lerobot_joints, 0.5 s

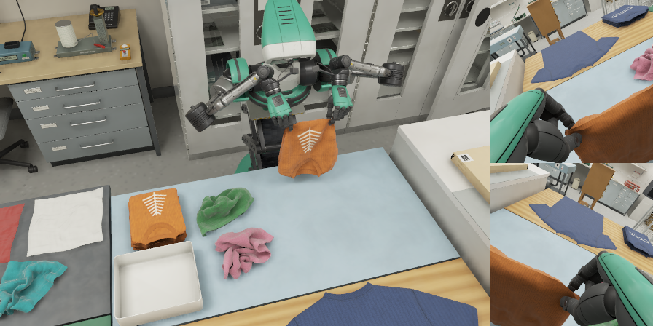R joints 101 42 -45 121 70 -102 69, 487 -80 1092, 10 25 -96, 99 4 11, 0, tips 16 40 123, 16 57 125, 7 45 63, -11 42 56, -22 41 51. L joints 121 50 -67 121 80 -91 78, 484 83 1090, 11 -25 -96, -99 -4 -10, 0, tips 17 -41 123, 16 -56 125, 6 -45 63, -10 -43 56, -22 -42 51. Torso joints 146. Base. Camera 1594 -462 2077, -69 13 -71, 19 98 -1
{"right_j1.pos": 101.2, "right_j2.pos": 41.6, "right_j3.pos": -45.3, "right_j4.pos": 120.5, "right_j5.pos": 70.2, "right_j6.pos": -101.7, "right_j7.pos": 69.0, "right_grip.pos": 0, "right_thumb_x.pos": 16.5, "right_thumb_y.pos": 39.9, "right_thumb_z.pos": 123.5, "right_index_x.pos": 16.1, "right_index_y.pos": 57.4, "right_index_z.pos": 124.9, "right_middle_x.pos": 6.9, "right_middle_y.pos": 44.7, "right_middle_z.pos": 63.0, "right_ring_x.pos": -10.5, "right_ring_y.pos": 42.5, "right_ring_z.pos": 56.0, "right_little_x.pos": -22.0, "right_little_y.pos": 41.4, "right_little_z.pos": 50.9, "left_j1.pos": 121.2, "left_j2.pos": 50.1, "left_j3.pos": -67.2, "left_j4.pos": 121.3, "left_j5.pos": 79.6, "left_j6.pos": -90.6, "left_j7.pos": 77.6, "left_grip.pos": 0, "left_thumb_x.pos": 16.6, "left_thumb_y.pos": -40.8, "left_thumb_z.pos": 123.0, "left_index_x.pos": 16.4, "left_index_y.pos": -56.0, "left_index_z.pos": 124.6, "left_middle_x.pos": 6.4, "left_middle_y.pos": -44.7, "left_middle_z.pos": 63.1, "left_ring_x.pos": -10.1, "left_ring_y.pos": -43.2, "left_ring_z.pos": 56.1, "left_little_x.pos": -21.8, "left_little_y.pos": -42.0, "left_little_z.pos": 51.2, "t1.pos": 146.3, "forward.pos": 0.0, "left.pos": 0.0, "turn_left.pos": 0.0}

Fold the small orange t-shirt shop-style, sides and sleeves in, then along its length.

{"right_j1.pos": 99.7, "right_j2.pos": 44.6, "right_j3.pos": -46.3, "right_j4.pos": 125.6, "right_j5.pos": 76.1, "right_j6.pos": -102.8, "right_j7.pos": 74.1, "right_grip.pos": 0, "right_thumb_x.pos": 19.9, "right_thumb_y.pos": 74.5, "right_thumb_z.pos": 104.1, "right_index_x.pos": 22.9, "right_index_y.pos": 23.0, "right_index_z.pos": 104.7, "right_middle_x.pos": 6.8, "right_middle_y.pos": 44.8, "right_middle_z.pos": 63.0, "right_ring_x.pos": -10.7, "right_ring_y.pos": 42.7, "right_ring_z.pos": 55.8, "right_little_x.pos": -21.3, "right_little_y.pos": 40.6, "right_little_z.pos": 51.6, "left_j1.pos": 119.3, "left_j2.pos": 51.9, "left_j3.pos": -66.8, "left_j4.pos": 126.5, "left_j5.pos": 83.9, "left_j6.pos": -92.3, "left_j7.pos": 81.8, "left_grip.pos": 0, "left_thumb_x.pos": 20.6, "left_thumb_y.pos": -74.3, "left_thumb_z.pos": 104.4, "left_index_x.pos": 23.2, "left_index_y.pos": -22.3, "left_index_z.pos": 104.6, "left_middle_x.pos": 6.4, "left_middle_y.pos": -44.8, "left_middle_z.pos": 63.1, "left_ring_x.pos": -10.4, "left_ring_y.pos": -42.7, "left_ring_z.pos": 56.3, "left_little_x.pos": -21.3, "left_little_y.pos": -41.6, "left_little_z.pos": 51.2, "t1.pos": 146.7, "forward.pos": 0.0, "left.pos": 0.0, "turn_left.pos": 0.0}
